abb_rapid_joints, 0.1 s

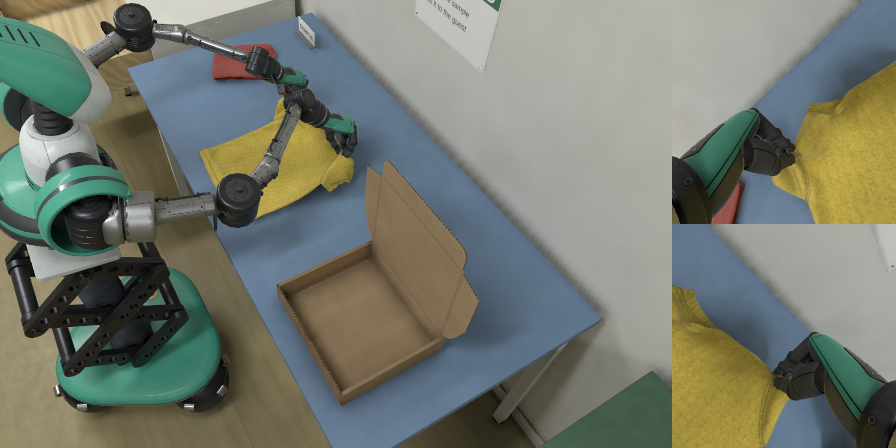R joints 89 18 -75 63 39 -76 48, 713 -116 97, 2 -19 -98, 99 -11 4, 0, tips 15 35 125, 21 49 125, 4 48 126, -13 47 122, -28 49 109. L joints 109 26 -109 73 65 -59 60, 695 125 94, 4 10 -99, -100 -4 -4, 0, tips 15 -34 126, 23 -48 125, 5 -49 126, -13 -47 122, -28 -49 110. Torso joints 200. Base. Camera 133 -1047 1194, 31 52 -80, 86 -50 1
T_ROB_R: MoveAbsJ [89.3,17.9,-75.5,62.7,39.2,-76.2,48.4], vmax, fine, tool0;
T_ROB_R: g_MoveTo 0.0;
T_ROB_R: Set_thumb [15.0,35.3,124.9];
T_ROB_R: Set_index [21.3,49.4,125.4];
T_ROB_R: Set_middle [4.5,48.4,126.3];
T_ROB_R: Set_ring [-12.6,47.2,122.0];
T_ROB_R: Set_little [-27.8,49.4,109.4];
T_ROB_L: MoveAbsJ [109.0,26.0,-108.7,73.5,64.6,-58.5,59.9], vmax, fine, tool0;
T_ROB_L: g_MoveTo 0.0;
T_ROB_L: Set_thumb [15.2,-34.0,125.6];
T_ROB_L: Set_index [22.7,-48.3,124.9];
T_ROB_L: Set_middle [4.5,-49.4,126.3];
T_ROB_L: Set_ring [-12.7,-46.9,122.0];
T_ROB_L: Set_little [-27.8,-49.4,109.5];
Set_torso [199.9];
Set_base [0.0,0.0,0.0];

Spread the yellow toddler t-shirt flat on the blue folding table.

T_ROB_R: MoveAbsJ [90.4,16.6,-76.5,60.5,37.4,-79.1,49.7], vmax, fine, tool0;
T_ROB_R: Set_thumb [16.8,54.9,118.0];
T_ROB_R: Set_index [19.8,38.3,121.3];
T_ROB_R: Set_middle [4.9,41.5,122.3];
T_ROB_R: Set_ring [-12.5,48.0,121.1];
T_ROB_R: Set_little [-27.7,49.4,109.4];
T_ROB_L: MoveAbsJ [108.8,28.0,-107.4,74.7,65.8,-55.9,57.5], vmax, fine, tool0;
T_ROB_L: Set_thumb [16.8,-57.6,117.4];
T_ROB_L: Set_index [20.4,-39.2,121.1];
T_ROB_L: Set_middle [4.8,-42.6,122.9];
T_ROB_L: Set_ring [-12.7,-46.8,122.0];
T_ROB_L: Set_little [-27.8,-50.2,109.5];
Set_base [0.0,0.1,0.0];
